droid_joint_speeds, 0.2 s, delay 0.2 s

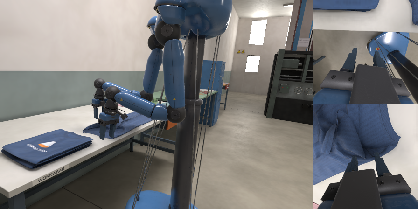R joints 0 2 107 0 -110 -130, 439 -220 890, -1 0 -100, 77 63 -1, 48. L joints -15 -16 125 0 -101 -29, 346 142 889, 12 -3 -99, -70 -71 -6, 48. Torso joints 740. Base. Camera 229 1106 1266, -13 -97 -20, -99 12 7

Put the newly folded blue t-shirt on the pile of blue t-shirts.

[-0.14, 0.17, -0.28, 0.02, 0.10, -0.14, 0.49, -0.57, 0.38, -0.44, -0.02, -0.08, 0.73, 0.49, 0.000, 0.000, 0.000, 0.00]
